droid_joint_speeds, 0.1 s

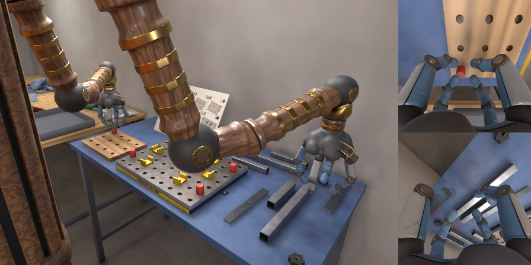R joints 36 13 -11 94 3 -108 -114, 574 -487 1005, 0 0 -100, 0 100 0, 59, tips 0 -40 179, 39 0 179, 0 40 179, -40 0 179. L joints -3 12 46 90 -8 -99 1, 512 543 937, 0 -2 -100, -71 -71 1, 41, tips 0 30 178, 31 0 179, 0 -31 179, -30 0 179. Torso joints 652. Base. Camera -163 -663 1454, 69 61 -39, 67 -74 1

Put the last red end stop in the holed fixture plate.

[0.00, 0.00, 0.00, 0.01, 0.00, -0.01, 0.00, 0.69, 0.000, 0.000, 0.000, 0.000, 0.000, 0.000, 0.000, 0.000, 0.000, 0.000, 0.000, 0.000, 0.22, 0.20, 0.00, -0.22, -0.14, 0.08, -0.20, 0.79, 0.000, 0.000, 0.000, 0.000, 0.000, 0.000, 0.000, 0.000, 0.000, 0.000, 0.000, 0.000, -0.002, 0.000, 0.000, 0.00]
